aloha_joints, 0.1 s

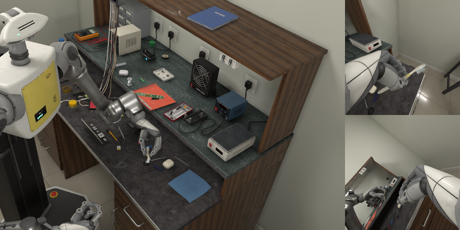R joints -16 45 5 122 123 -39 18, 452 -256 249, 0 100 0, 100 0 0, 0, tips 19 45 122, 20 58 123, 7 47 74, -11 45 66. L joints 22 16 -32 132 12 -96 77, 552 52 255, 8 -55 -83, -97 -25 7, 6, tips 17 -38 134, 25 -61 135, 7 -60 135, -12 -60 131. Torso joints 772. Base. Camera 860 -958 1341, -17 76 -63, 96 28 9
[0.388, 0.280, -0.554, 2.301, 0.205, -1.676, 1.342, 0.06, 0.017, -0.038, 0.134, 0.025, -0.061, 0.135, 0.007, -0.060, 0.135, -0.012, -0.060, 0.131, -0.277, 0.788, 0.081, 2.135, 2.138, -0.680, 0.306, 0.00, 0.019, 0.045, 0.122, 0.020, 0.058, 0.123, 0.007, 0.047, 0.074, -0.011, 0.045, 0.066, 0.772, 0.000, 0.000, 0.000]

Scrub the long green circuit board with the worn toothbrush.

[0.387, 0.281, -0.552, 2.301, 0.207, -1.675, 1.341, 0.00, 0.012, -0.060, 0.125, 0.023, -0.049, 0.131, 0.006, -0.052, 0.131, -0.011, -0.059, 0.130, -0.276, 0.788, 0.079, 2.136, 2.137, -0.678, 0.307, 0.00, 0.019, 0.047, 0.121, 0.020, 0.056, 0.123, 0.007, 0.047, 0.074, -0.011, 0.045, 0.066, 0.772, 0.000, 0.000, 0.032]
